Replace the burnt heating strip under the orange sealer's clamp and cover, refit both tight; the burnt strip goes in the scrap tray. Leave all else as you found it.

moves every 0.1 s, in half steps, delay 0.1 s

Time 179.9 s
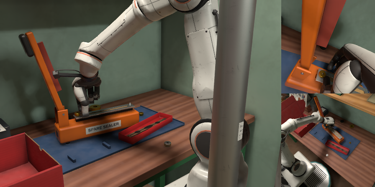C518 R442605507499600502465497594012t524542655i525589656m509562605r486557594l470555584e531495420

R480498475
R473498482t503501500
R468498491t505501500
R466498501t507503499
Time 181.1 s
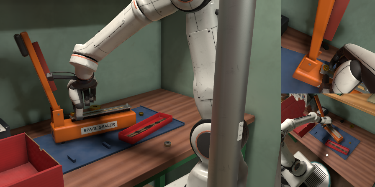C518 R440605500498600503466496594011t527544655i524593657m509562606r486557594l470555584e532494417

R506498499i500497499
hold
hold
R498498511500504500500i500499500
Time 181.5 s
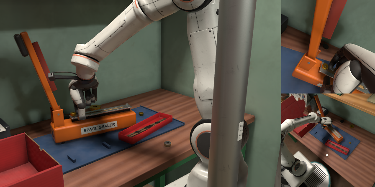C518 R440605500499600503466496594012t524543654i525590656m509562605r486557594l470555584e532494417

R491498521500506500500i500501500
R481500514500494500500i500501500
R476498501500480500500
R480498494500472500500
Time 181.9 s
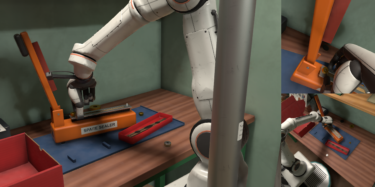C518 R437606503499600503463497593012t524543654i525591656m509562606r486557594l470555584e530495419

R486498496500468500500
R494498498499466502500
R500500500501466503500
R503500499501468503500
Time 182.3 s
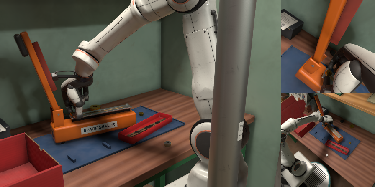C518 R434606502499600503439497579012t524543654i525591656m509562606r486557594l470555584e531495420

R503500499499472502500
R502500501499480502500
Ri500500501
hold
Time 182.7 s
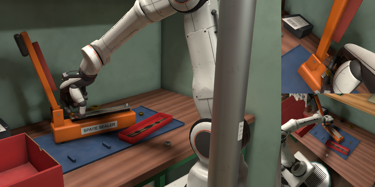C518 R434606502498600502428497569012t524543654i525591656m509562606r486557594l470555584e531495421

Ri499500501
R503500499t500501500i499499500
Rt500505500i500495500
hold
Rt500499500i501495500
